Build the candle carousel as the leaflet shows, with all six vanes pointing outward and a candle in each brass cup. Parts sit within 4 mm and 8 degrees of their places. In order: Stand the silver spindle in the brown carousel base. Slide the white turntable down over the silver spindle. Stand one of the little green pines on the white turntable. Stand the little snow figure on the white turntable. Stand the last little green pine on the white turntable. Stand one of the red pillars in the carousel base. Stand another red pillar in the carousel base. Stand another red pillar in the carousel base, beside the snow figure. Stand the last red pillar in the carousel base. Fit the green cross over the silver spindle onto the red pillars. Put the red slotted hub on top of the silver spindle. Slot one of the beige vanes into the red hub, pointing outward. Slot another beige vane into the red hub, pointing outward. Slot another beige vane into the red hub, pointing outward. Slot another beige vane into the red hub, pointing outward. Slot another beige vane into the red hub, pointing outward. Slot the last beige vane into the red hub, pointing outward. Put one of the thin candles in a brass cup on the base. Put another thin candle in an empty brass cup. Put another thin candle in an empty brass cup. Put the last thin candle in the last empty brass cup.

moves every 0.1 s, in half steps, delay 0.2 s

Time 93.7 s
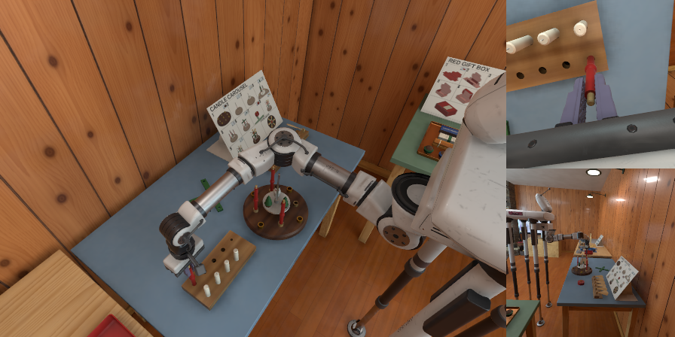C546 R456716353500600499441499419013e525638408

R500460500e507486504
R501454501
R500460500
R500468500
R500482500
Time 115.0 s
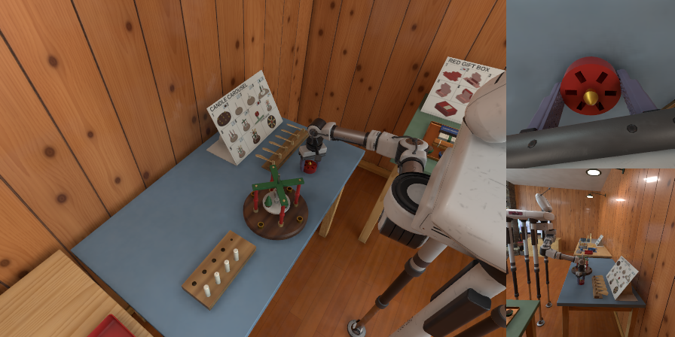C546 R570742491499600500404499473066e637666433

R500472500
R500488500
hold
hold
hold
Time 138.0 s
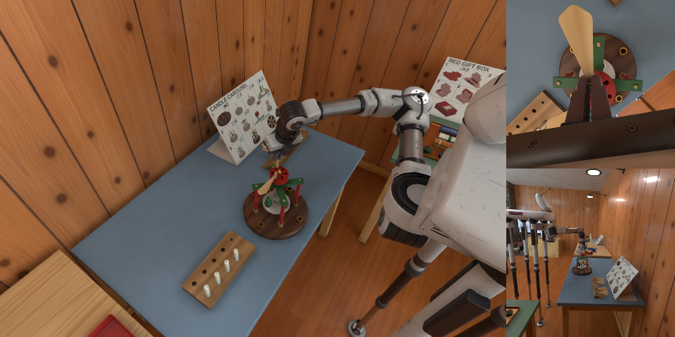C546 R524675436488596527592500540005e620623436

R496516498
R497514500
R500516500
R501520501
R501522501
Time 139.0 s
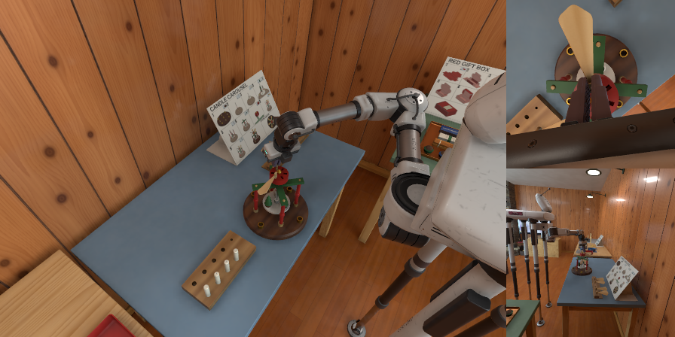C546 R524683436490595530591497541005e618625437

R500500500500500500515
R500500500500500500506
hold
hold
hold
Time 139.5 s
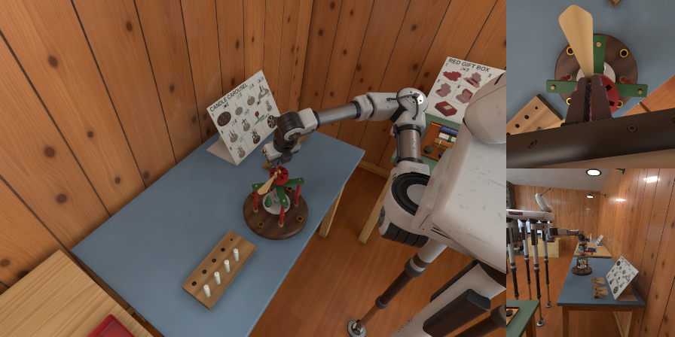C546 R524683436490595530591497541008e618625437

hold
R497488500500498500500
R494470500500492500500
R487456498497482500500
R477458499494470500500
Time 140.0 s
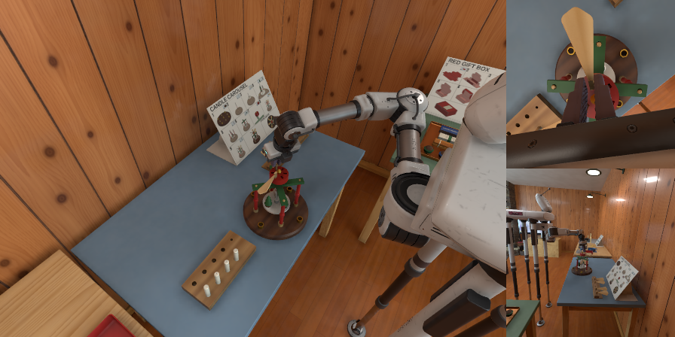C546 R523679436489595529590497544011e618624437

R472468499494466500500
R470480501497472500500
R479490498499482501500
R489496500
hold
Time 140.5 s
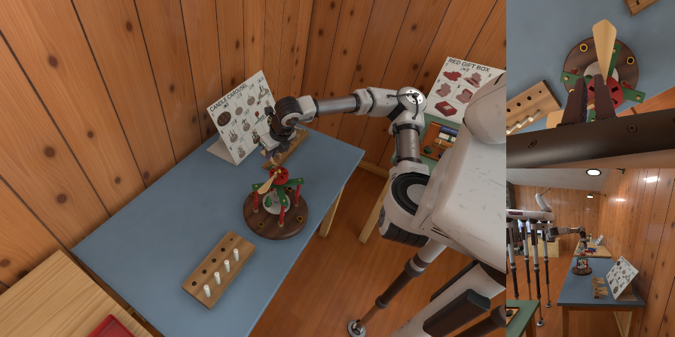C546 R518673436483596523578499562011e616624438

R501500501500500500500
R500502500
hold
B501497500
B502492500
B504486500
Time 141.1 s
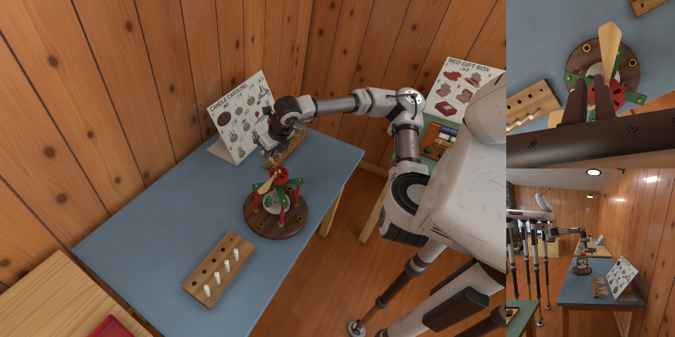C546 R517673436482596523578499563011e616625438

B506480500
B507475500
B508470500
B510466500
B511462500
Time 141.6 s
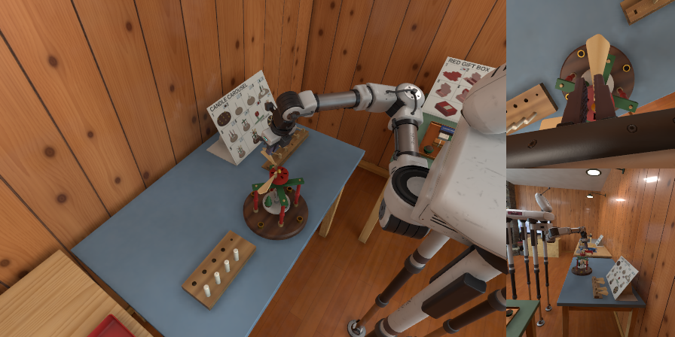C546 R521673446482596523578499563011e620625448

B512459500
B512457500
B513455500
B513454500
B513454500
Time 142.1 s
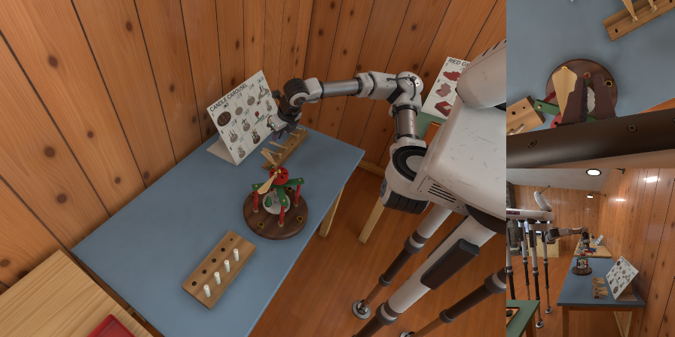C546 R527673464482596523578499563011e627625468

B513455500
B513456500
B512458500
B511461500
B510465500
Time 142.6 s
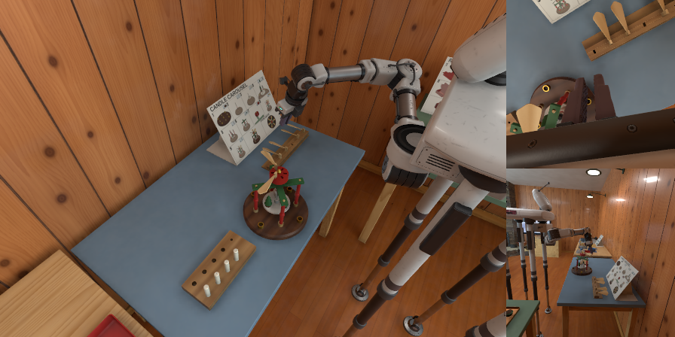C546 R535673486482596523578499563011e635625490

B509469500
B508473500
B506478500
B505484499
B503490499
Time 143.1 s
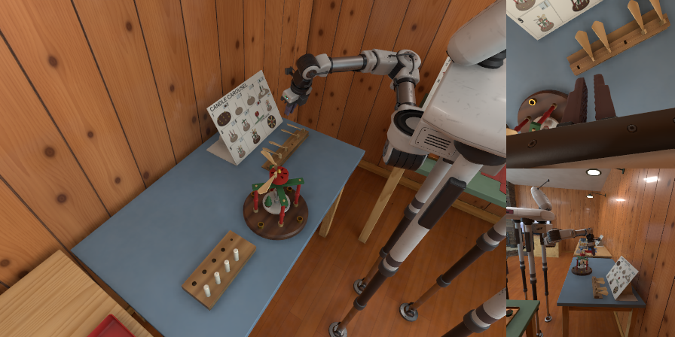C546 R541673503482596523578499563011e640625505

hold
hold
hold
hold
hold
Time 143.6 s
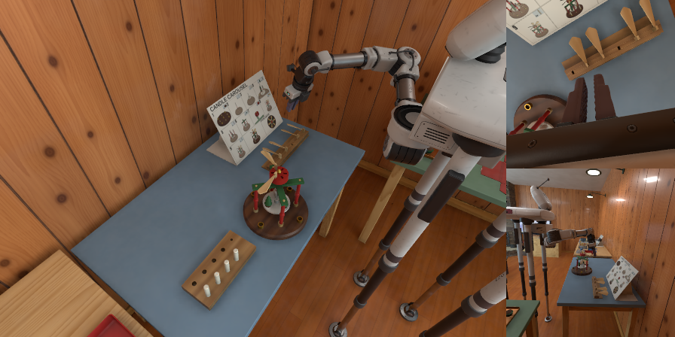C546 R542673506482596523578499563011e641625508

R494520500500498500513
R489544500500494500500
R484578498499490499500
R483604500497486500500
R482622498497480500500
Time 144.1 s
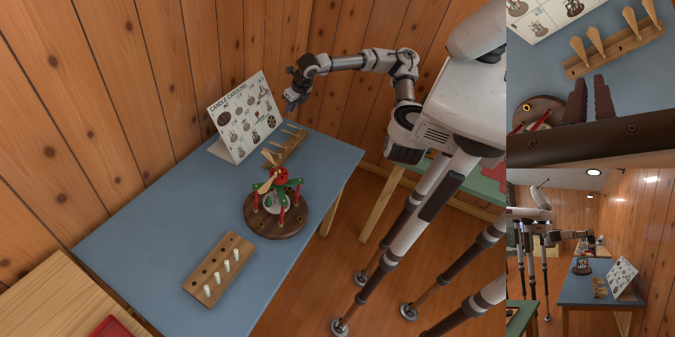C546 R541678506482596522576499565011e639628509

R484628498497478500500
R486626497496478498500
R487622498497480500500
R487606498499484499500e487562507
R492588500500490500500
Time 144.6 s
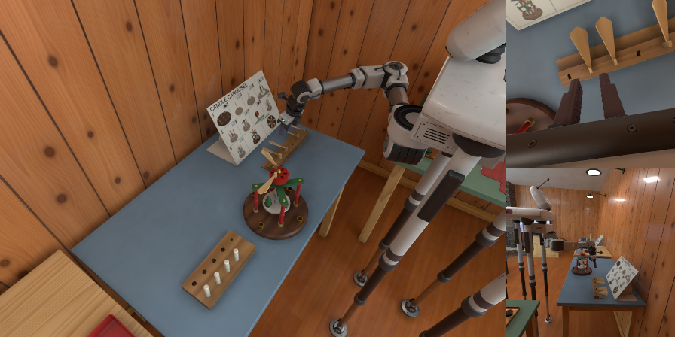C546 R537709505480597516564501576024e636645512

R496564498500494500500
R499546499
R500524500
hold
hold
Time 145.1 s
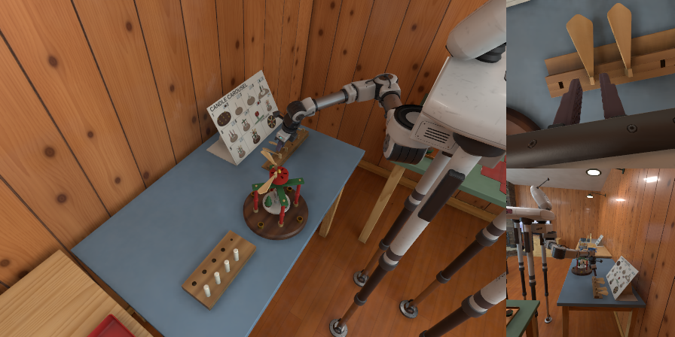C546 R535727505479597515559501581024e634653513

hold
hold
R500516500
R499532499
R499540499
R499532499
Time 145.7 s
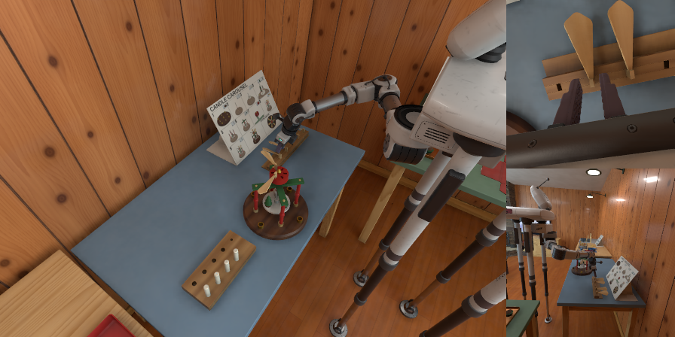C546 R535732505479597515559501581024e634655513

R500518500
hold
hold
R500500500500500500476
hold
hold
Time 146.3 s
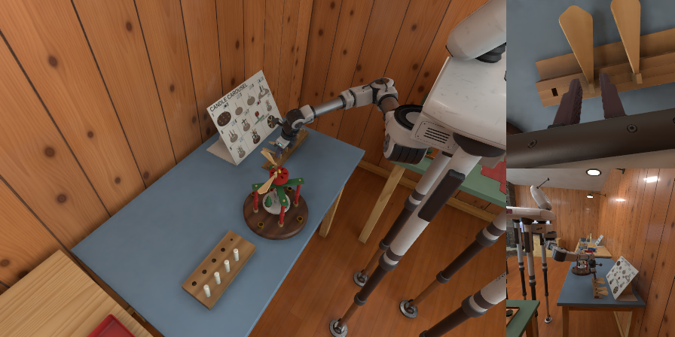C546 R535735505479597515559501581024e633657513

hold
hold
hold
R500496500
R500478500
R500460500
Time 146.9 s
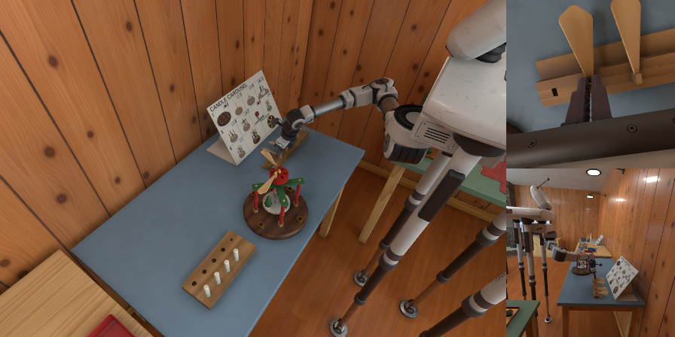C546 R535735505479597515559501581005e633657513

R499450501e506480500
R500456500
R500472500
R500490500
hold
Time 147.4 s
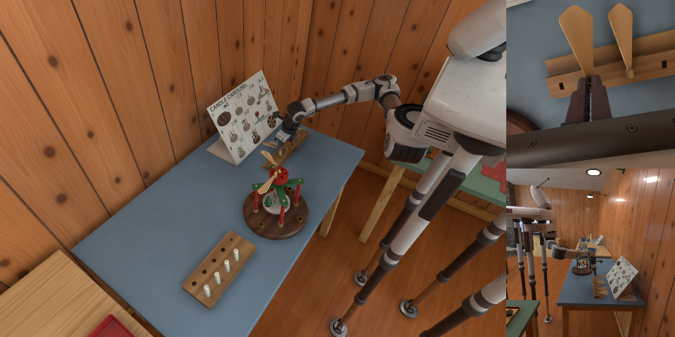C546 R535725505479597515559501581005e634652513

hold
R507480485500512500500
R516460468500528500500
R526440443500552500500
R529432423499570501500
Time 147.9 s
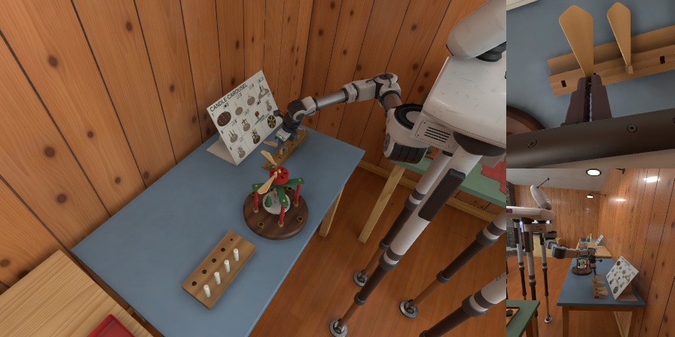C546 R536721502480597516566501575005e635650513

R529428412500586503500
R525430410501596501500
R519434413503600500500
R515438414503600500500e400442493
R511440415501600501500e403416482
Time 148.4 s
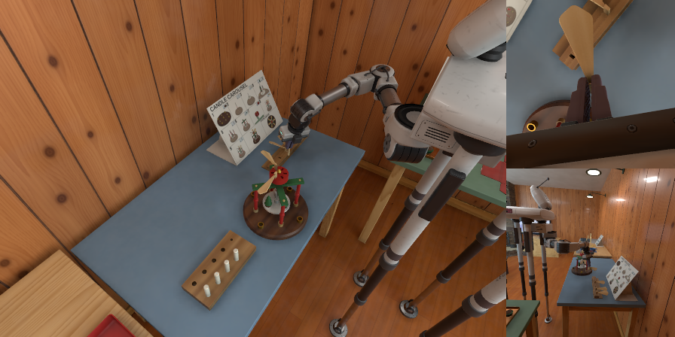C546 R543704482495596527599502513005e622642513

R508442415501602501500e407398469
R501442414501602499500e410418466
R497442409501602499500e416436464
R488440406501600499500e423452465
R484440402501600499500e426468465
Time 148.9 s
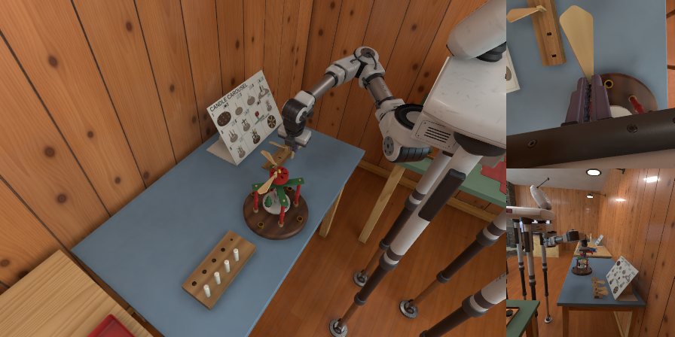C546 R544689460517596523574503433005e600622507

R476438399501596499500e429466460
R469440397501590499500e433464456
R463450406501574499500e435486463
R464464421500556497500e440506471
R474492450499532499500
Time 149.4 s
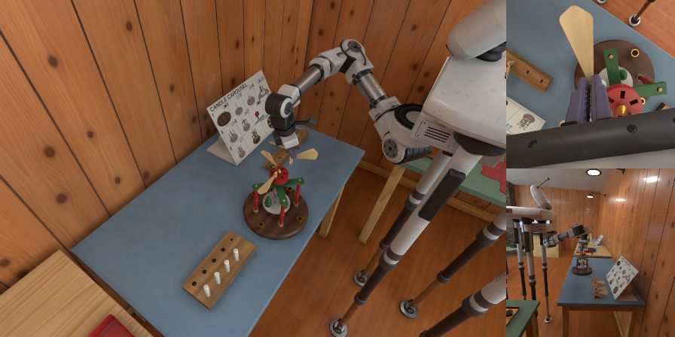C546 R538675436530595506505504400005e583614497

R485514476500516500500
R496518493
R499508499
R500502500
hold
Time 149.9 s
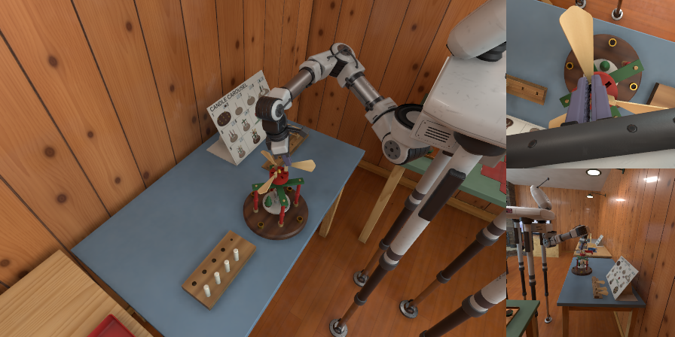C546 R534675429532595501490504401005e577616494

hold
R499506501496500498500
R497512500492500497500
R497516500
R499516501
R500516500
R500518500
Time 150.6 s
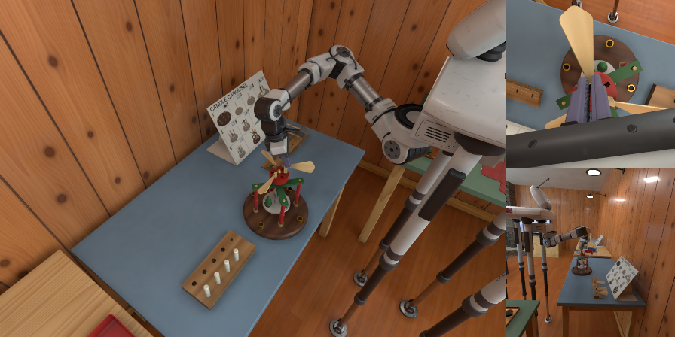C546 R534677429533594497490500401005e577619496

R500522500
R501522501
hold
R500504500
hold
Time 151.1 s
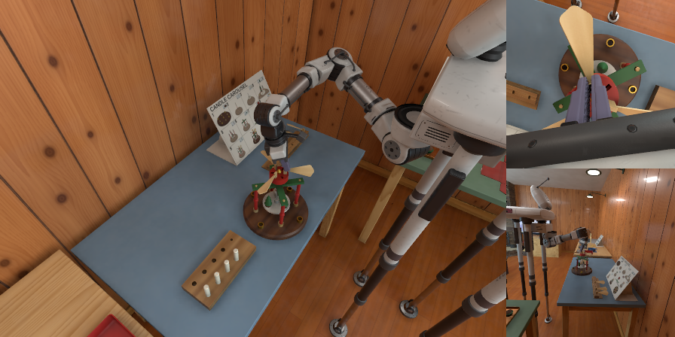C546 R534682429533594497490500401005e576621496

hold
hold
R500500500500498500514
R500500500500498500506
R500500500500500500500
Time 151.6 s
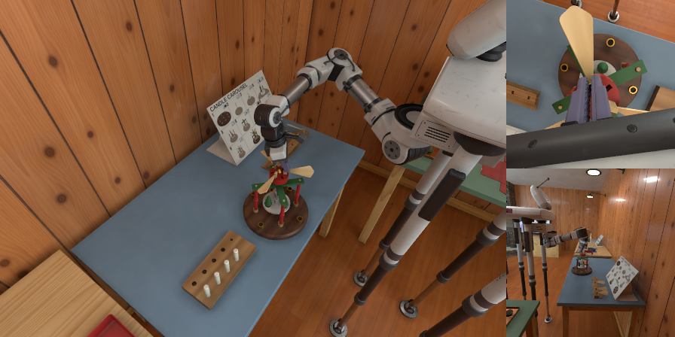C546 R534682429533594497491500400005e576621496

hold
hold
hold
R501496501500500500513
R503478506500496500500
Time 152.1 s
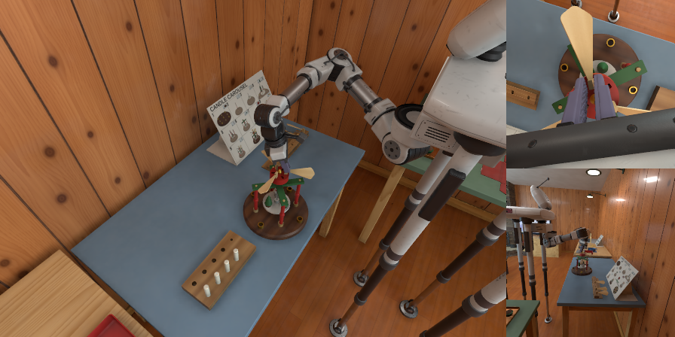C546 R534682429533594497490500400011e576621496

R504462518500490500500
R508468555500472500500
R513492592500452500500
R517516619500430503500
R516530628500416503500e573510536
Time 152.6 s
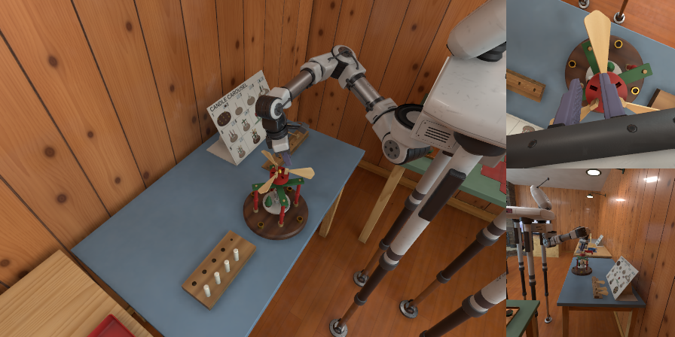C546 R536678442532595505514500401024e582620499

R515540623500408503500e575510533
R512544615499406501500e578512530
R510548606499404501500e581504525
R509548602499404501500e590504522
R509548596499404501500
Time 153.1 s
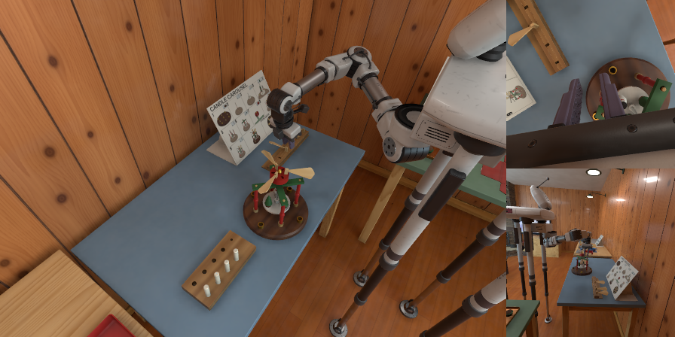C546 R539688471517596524580500440024e601623507

R507552592497404500500
R506556591497404500500
R507560589497404500500
R509564591497404500500
R509570591497406500500
